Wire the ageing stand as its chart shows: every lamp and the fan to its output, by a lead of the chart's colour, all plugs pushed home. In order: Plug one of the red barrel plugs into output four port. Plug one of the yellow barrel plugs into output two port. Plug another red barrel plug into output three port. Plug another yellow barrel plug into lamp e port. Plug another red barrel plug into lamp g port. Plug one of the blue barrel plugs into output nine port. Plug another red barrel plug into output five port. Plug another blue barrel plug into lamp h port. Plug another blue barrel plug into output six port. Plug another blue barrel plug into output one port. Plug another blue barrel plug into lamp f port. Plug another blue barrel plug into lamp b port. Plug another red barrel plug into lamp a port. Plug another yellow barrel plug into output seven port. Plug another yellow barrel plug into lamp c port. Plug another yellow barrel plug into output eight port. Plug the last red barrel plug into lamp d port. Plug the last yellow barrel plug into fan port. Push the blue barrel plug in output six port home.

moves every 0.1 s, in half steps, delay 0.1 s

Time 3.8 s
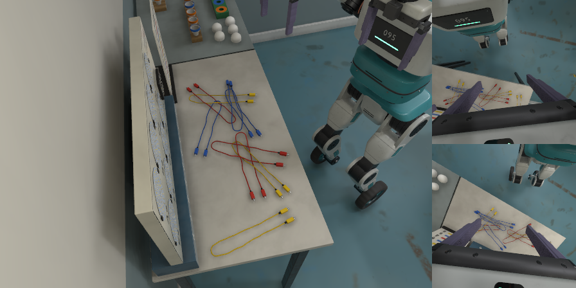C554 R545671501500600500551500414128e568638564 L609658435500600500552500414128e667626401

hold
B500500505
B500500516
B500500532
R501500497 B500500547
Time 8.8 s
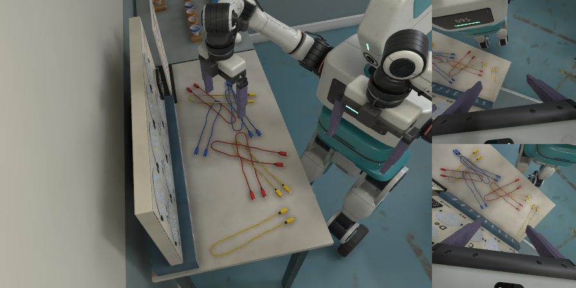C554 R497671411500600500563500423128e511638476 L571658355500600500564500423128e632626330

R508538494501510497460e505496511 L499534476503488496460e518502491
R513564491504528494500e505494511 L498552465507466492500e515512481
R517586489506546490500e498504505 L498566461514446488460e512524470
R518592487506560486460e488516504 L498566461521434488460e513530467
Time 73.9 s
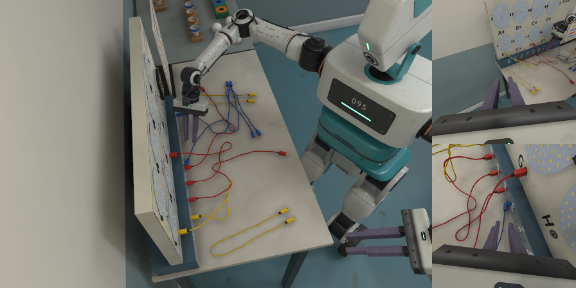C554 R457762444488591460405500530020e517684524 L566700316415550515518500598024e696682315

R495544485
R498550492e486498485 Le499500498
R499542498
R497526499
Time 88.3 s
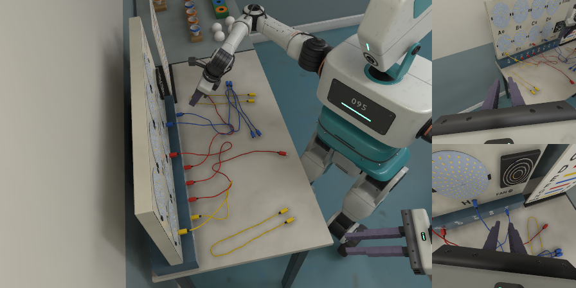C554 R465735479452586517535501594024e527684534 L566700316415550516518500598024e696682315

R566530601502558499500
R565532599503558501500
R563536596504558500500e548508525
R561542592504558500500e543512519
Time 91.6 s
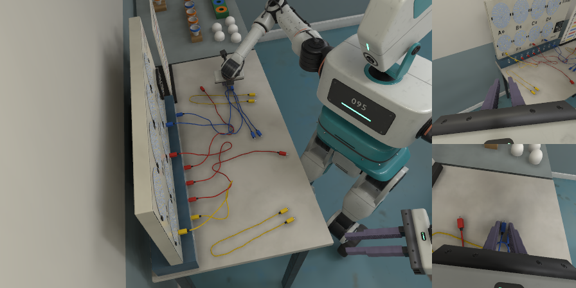C554 R498772539493582557599500512024e553685546 L566700316415550515518500598024e696682315

hold
hold
R501500497
R502500495
R500500496
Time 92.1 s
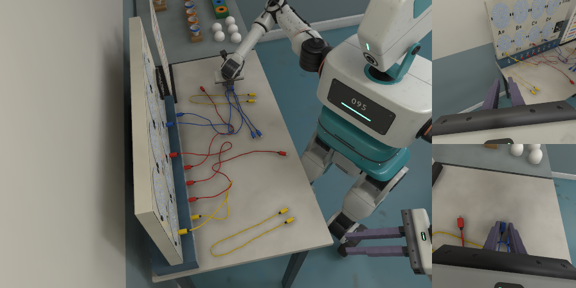C554 R498772538493582557599500512024e553685546 L566700316415550515518500598024e696682315

hold
hold
hold
R499502498500500500476
hold
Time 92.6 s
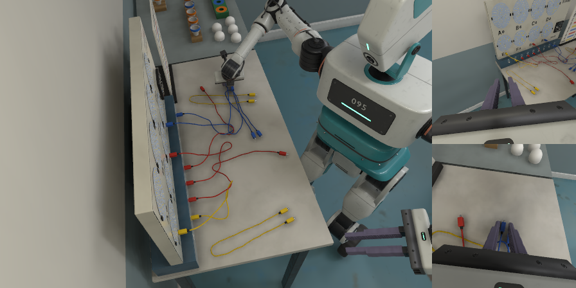C554 R498772538493582557599500512024e552685546 L566700316415550515518500598024e696682315

R500500500
hold
hold
hold
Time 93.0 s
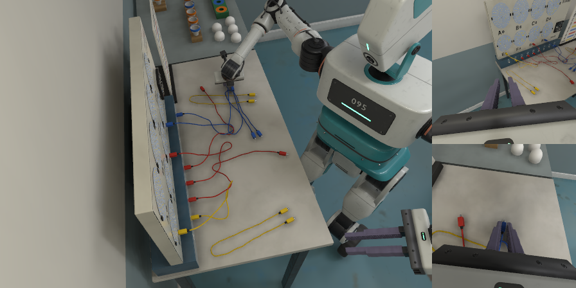C554 R498772538493582557599500512012e552685546 L566700316415550515518500598024e696682315

hold
hold
R500484496500498500500
R496464484498494501500
R488442457495486498500
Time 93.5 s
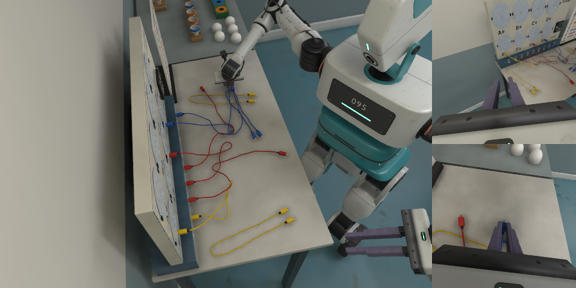C554 R498770537493582557599500513012e553685546 L566700316415550515518500598024e696682315

R481428429492474497500e500508500
R476430407489464496500
R473436395487458495500
R472442389487452493500
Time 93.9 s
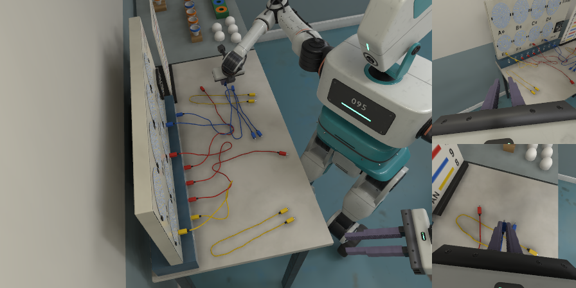C554 R494754520482586548594500535012e551686546 L566700316415550515518500598024e696682315

R471448387487450493500
R469454384487450493500
R468460382490450494500
R467466380495450494500
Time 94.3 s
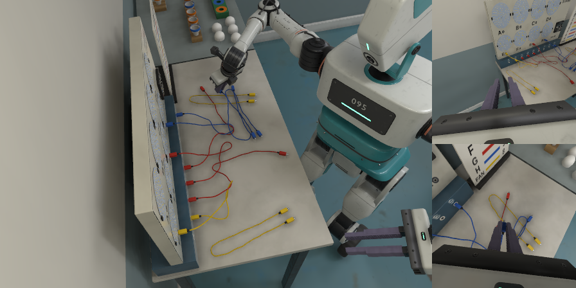C554 R488744498473590533577500564012e542685542 L566700316415550515518500598024e696682315

R467472380496450496500
R465484379498450501500
R463496380500448504500
R460512384502446508500
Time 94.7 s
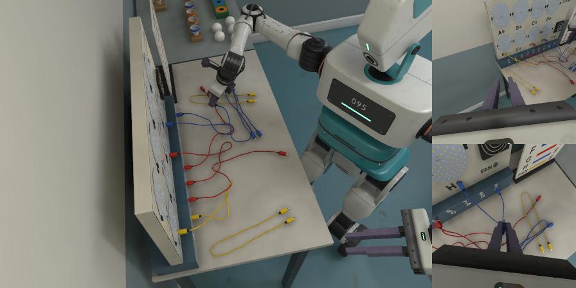C554 R481738471466592519547499588012e524683531 L566700316415550515518500598024e696682315

R456528390503446514500
R454552402500446518500e467500461 Le500500500
R451568415499448521500
R444578432498458519500
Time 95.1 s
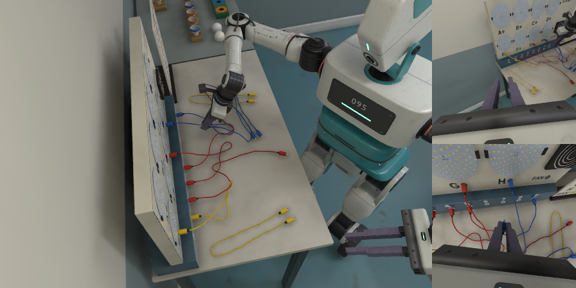C554 R472745447453588505508499600012e512683518 L566700316415550515518500598024e696682315

R442582451496468515500
R449560469496482511500
R462536487498492505500
R481516498
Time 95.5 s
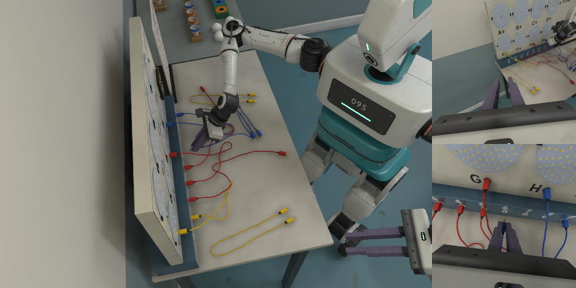C554 R459761434444582491484500599012e508687512 L566700316415550515518500598024e696682315

hold
hold
R499500503
hold
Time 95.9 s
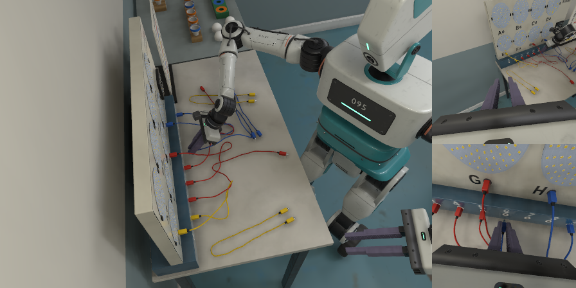C554 R458762434443582490483500599012e508687512 L566700316415550515518500598024e696682315

R496500500
R488500499500502500500
R479498497
R476498496
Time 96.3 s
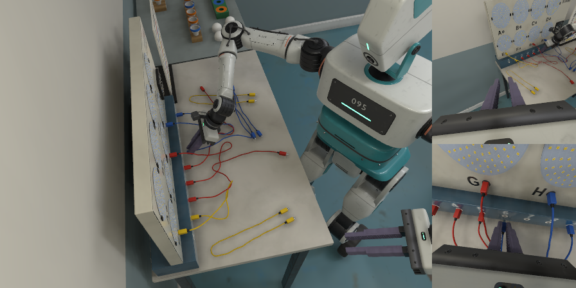C554 R455762434443582491484500599012e507687511 L566700316415550515518500598024e696682315

R476500496
R476500496
R476502496
R479502497
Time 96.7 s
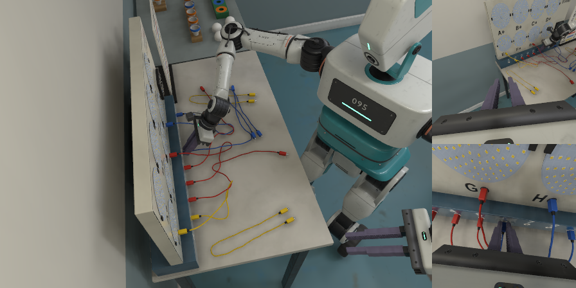C554 R453762434445583491484500599012e507687510 L566699316415550515518500598024e696682315

hold
R491502500
R498500501
hold
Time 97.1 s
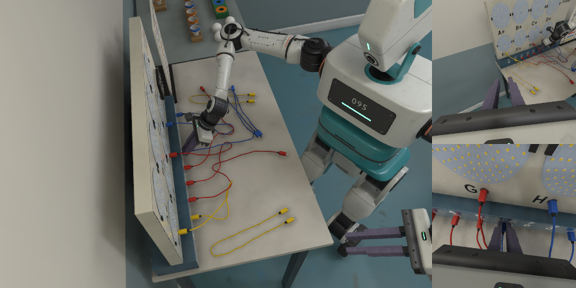C554 R452762433444582491484500599012e506687510 L566700316415550515518500598024e696682315

R498500501
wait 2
R498500501498500501515
R498500501498500501512
hold
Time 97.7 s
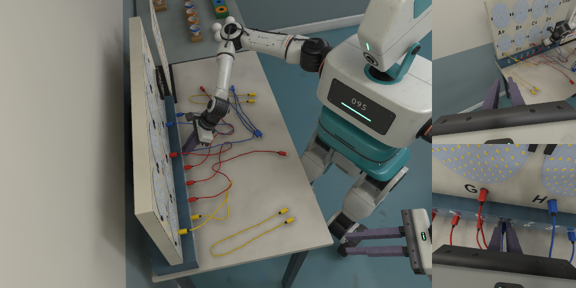C554 R452762433444582490484501599012e507687511 L566700316415550515518500598024e696682315

hold
hold
hold
R504498500
R517486503
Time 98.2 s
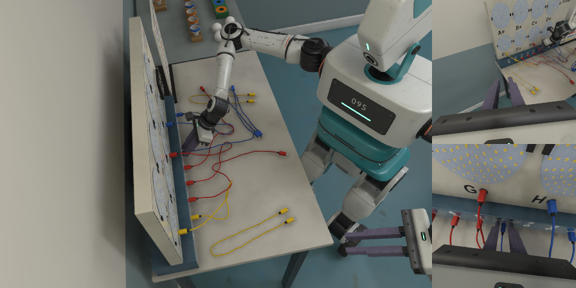C554 R452762434443582490484501599024e507687511 L566700316415550515518500598024e696682315

R534466510501502497500
R561444523503504492500
R582432540504504485500
R597436557505506473500
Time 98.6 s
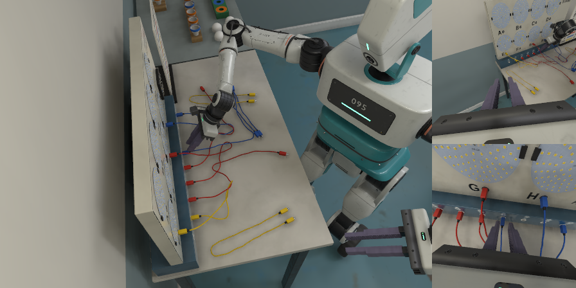C554 R459754436445583492485500599024e509685515 L566700316415550516518500598024e696682315

R604446571505510464500
R606464583504510458500
R604482593505510455500
R601500600504510458500e575514561 Le500500500
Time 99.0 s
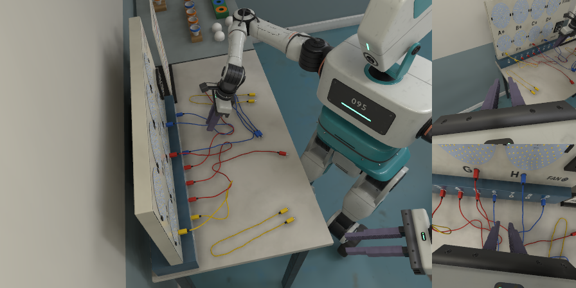C554 R481743452466594496491500600024e520683527 L566700316415550516518500598024e696682315

R596514604503510461500e587520559
R588530606501508462500e600520558
R581540609502506463500e605514550
R575548610502506468500e606512539
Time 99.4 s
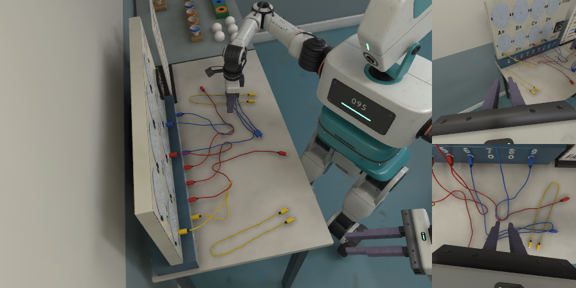C554 R504746477497600499498501600024e546687544 L566700316415550516518500598024e696682315

R571552608502506472500e604506529
R569556602501504479500e604500520
R562552590500502487500e600500513
R547538564e573496504
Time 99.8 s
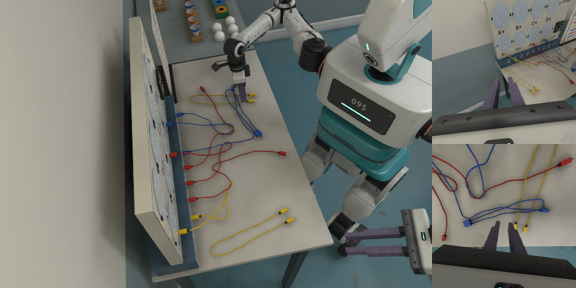C554 R517757498514599499501500600024e563688548 L566700316415550516518500598024e696682315

R530524539e547498499
R515512517
R504502504502500499500
hold
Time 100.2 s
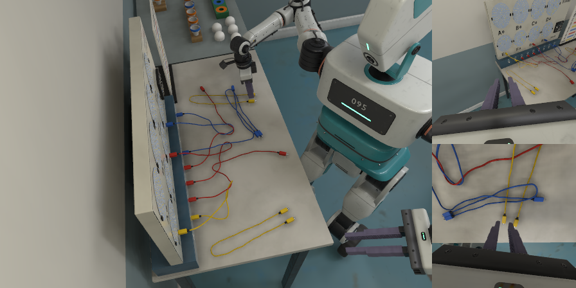C554 R525763508517599499502501600024e576688549 L566700316415550515518500598024e696682315

hold
R500520500
R499538498
R499542498
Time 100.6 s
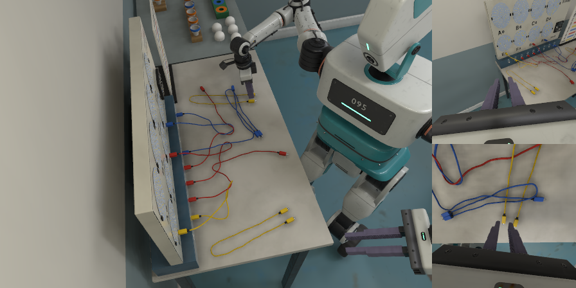C554 R525764508517598500502500600024e575688549 L566700316415550515518500598024e696682315

R500538500e496508500
R500530500
R500520500
R500510500
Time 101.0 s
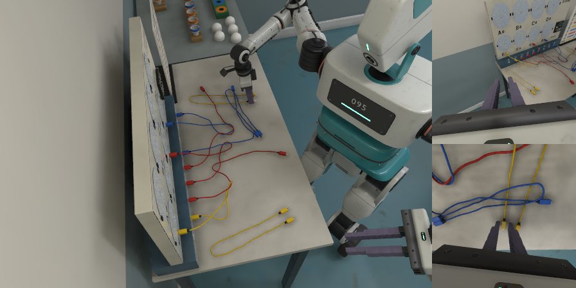C554 R525773508518598500502500600024e573689549 L566700316415550515518500598024e696682315

hold
R500500500
hold
R500500500500500500476
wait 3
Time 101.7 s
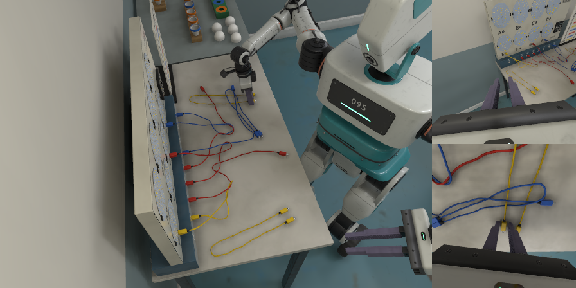C554 R525774508517598500502500600016e573689549 L566700316415550515518500598024e696682315

hold
hold
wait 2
R500492500500502500500
R496484500
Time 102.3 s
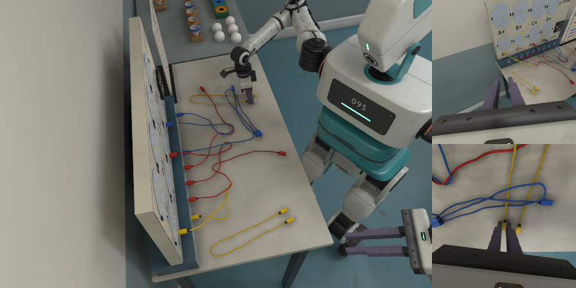C554 R525774507517598500502500600012e573689549 L566700316415550515518500598024e696682315

R485484501
R471488501
R460494500
R453498501e461508497
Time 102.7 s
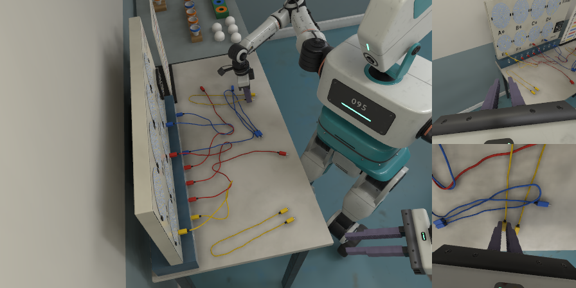C554 R520771508518598500503500600012e568688549 L566700316415550515518500598024e696682315

R449500501e461508497
R447500502e457506495
R450502503501500502500
R456506502
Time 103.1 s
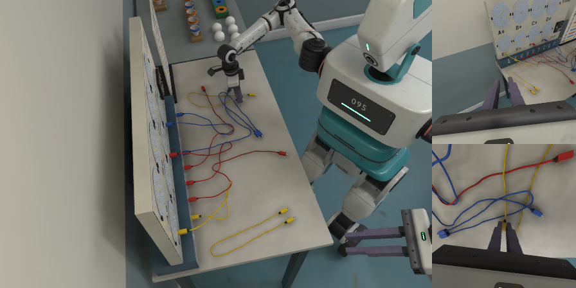C554 R509771508518598500503500600012e558690547 L566700316415550515518500598024e696682315

R469510500
R479512499
R489508501
hold
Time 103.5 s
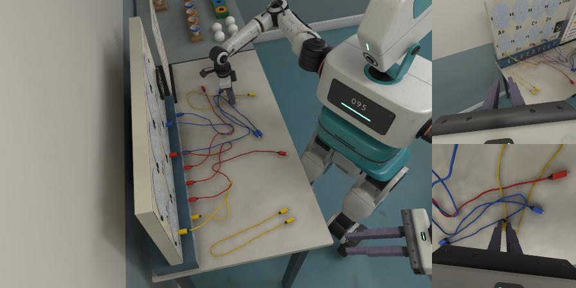C554 R503773508517598500503500600012e554689546 L566700316415550515518500598024e696682315

hold
hold
hold
R500498500
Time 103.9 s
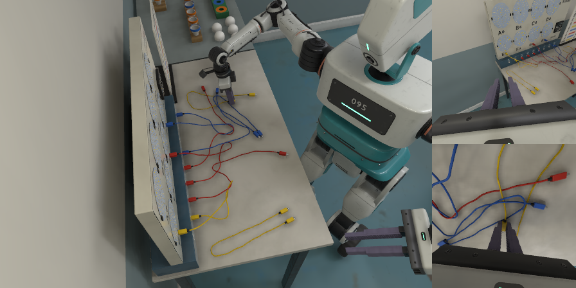C554 R503773508517599500503500600012e554689546 L566700316415550515518500598024e696682315

R500492500500502500500
R500486496500506500500
R494486487500516500500
R487492478500528500500
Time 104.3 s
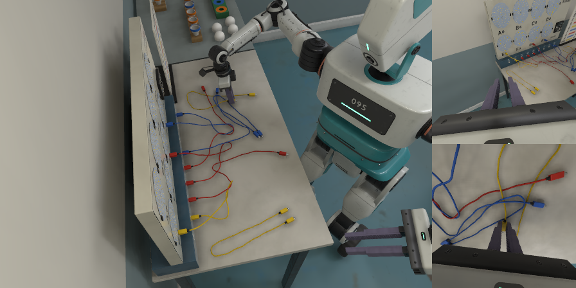C554 R502771507517599499509500600012e554689546 L566700316415550515518500598024e696682315

R483498470500538500500
R481502467500542500500e481508494
R482506469500540500500
R485510474498534501500
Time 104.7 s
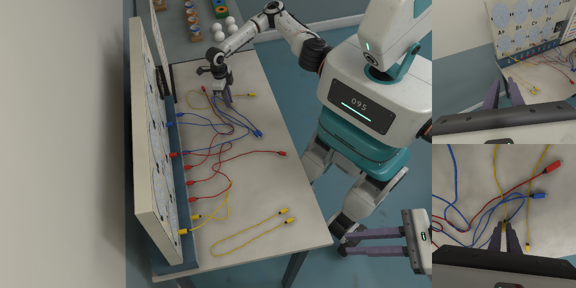C554 R499771501516599495534500594012e550690545 L566700316415550515518500598024e696682315

R492514484498522501500
R496514493500510500500
R498508496500504500500
hold
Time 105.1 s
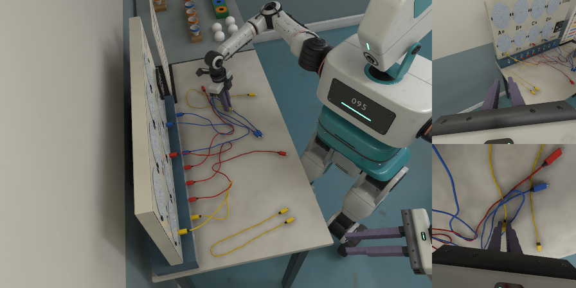C554 R497773498515598492548500588012e548690544 L566700316415550515518500598024e696682315

hold
hold
R500500500500500500528
hold
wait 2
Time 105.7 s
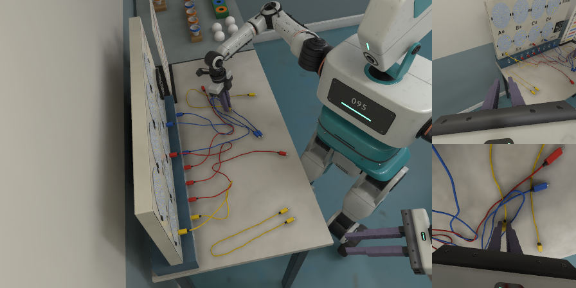C554 R497773497515599492548500588018e548690544 L566700316415550515518500598024e696682315

hold
hold
hold
hold
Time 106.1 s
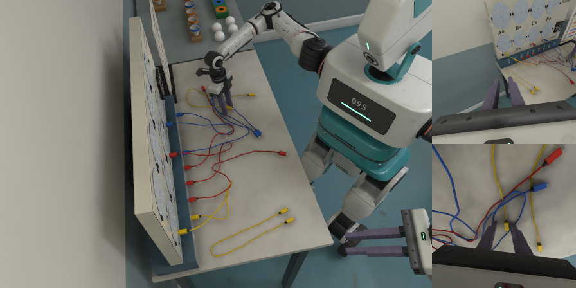C554 R497773497515599492548500588040e548690544 L566700316415550515518500598024e696682315

R500496500
R500480500
R500464500
R500452500e508504503
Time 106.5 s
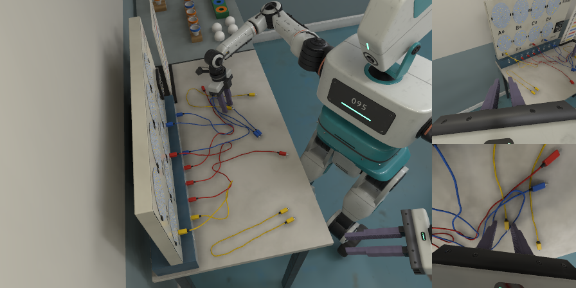C554 R497770497515599492548500588040e548690544 L566700316415550515518500598024e696682315

R500448500e508506503
R500454500e505504502
R500464500
R500480500
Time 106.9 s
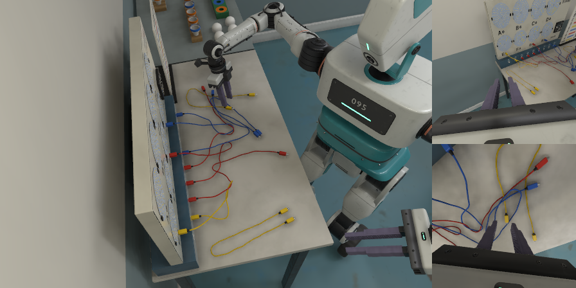C554 R497759497515599492548500588040e550690545 L566700316415550515518500598024e696682315

hold
hold
hold
R505494497501490502484
R512486496502476504500
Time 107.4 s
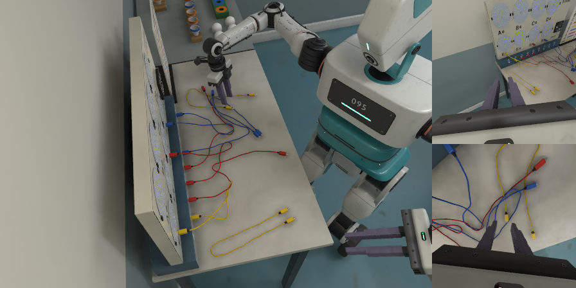C554 R497758497515599492547500588040e549690545 L566700316415550515518500598024e696682315

R513478500504456507500
R513472503504440512500e516506505
R513472500501430515500e523506506
R512476496500426518500e528504506
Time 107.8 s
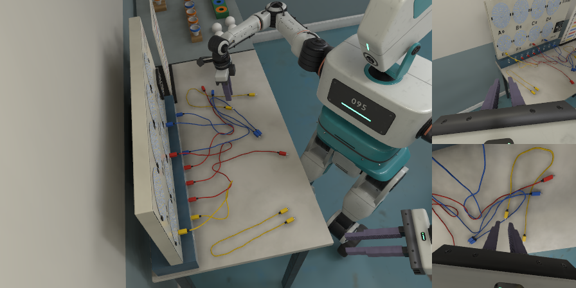C554 R500753497509600498512500599024e551690545 L566700316415550515518500598024e696682315

R513482494499426516500e533506508
R513486491497426517500e542514508
R515492486493424517500e551516508
R518496482490424516500e554518505
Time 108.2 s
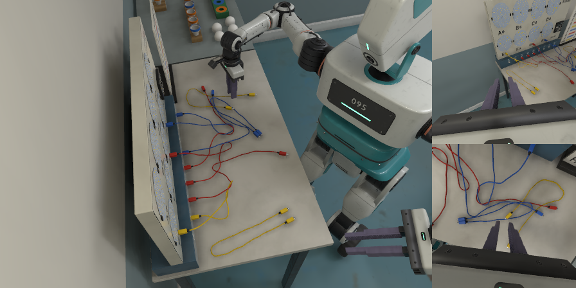C554 R503749496496600498456500590024e559692547 L566700316415550515518500598024e696682315

R520500477487426513500e555522504
R522504471482426513500e555524499
R522510469479426512500e549524496
R525514465479426511500e539524494
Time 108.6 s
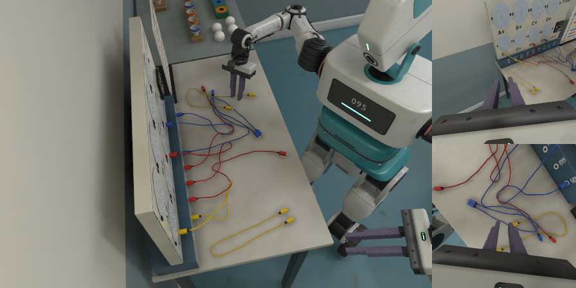C554 R508750489490597480411500545024e574698548 L566700316415550516518500598024e696682315

R528518462477426507500e524522495
R529520459473428504500e509518496
R530524456471428501500e487518495
R531528455474428497500e468516498
